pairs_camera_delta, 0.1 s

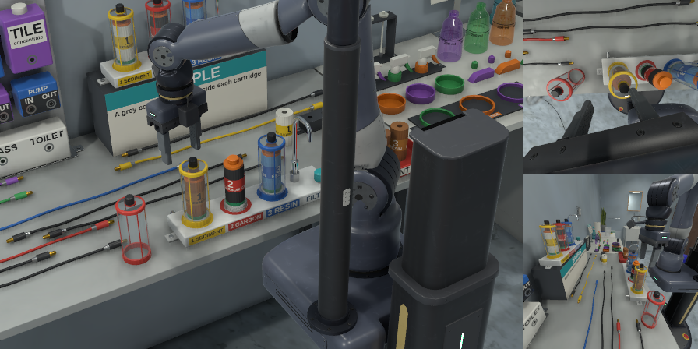R -156 -48 1695, 3 81 59, 72 -42 55, 61. Base. Camera 1949, -2 -82 -58

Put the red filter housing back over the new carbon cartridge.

position x=-50 y=+21 z=-24 rotation rx=-0.4 ry=-5.9 rz=-3.7 grip=+8 | base forward=+0 left=+0 turn_left=+0.0
